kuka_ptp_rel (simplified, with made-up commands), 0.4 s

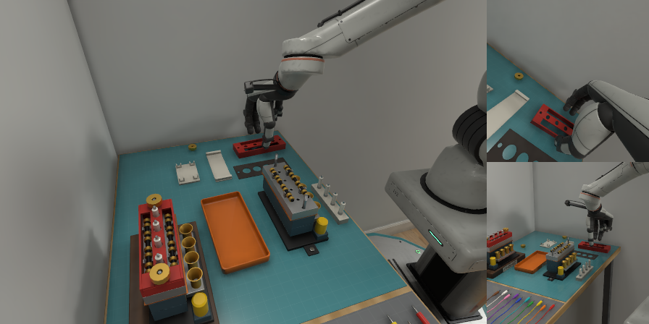R joints 13 8 115 -63 58 79, 553 -231 50, 1 -2 -100, 21 -98 2, 63, tips 21 25 176, 33 108 178, 9 108 178, -14 57 94, -30 55 85. Torso joints 415. Base. Camera 713 451 462, -13 -80 -59, -99 15 1

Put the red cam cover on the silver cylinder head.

PTP_REL {A1 -0.23, A2 1.81, A3 1.28, A4 -1.39, A5 -2.27, A6 3.98}
GRIP(62.1)
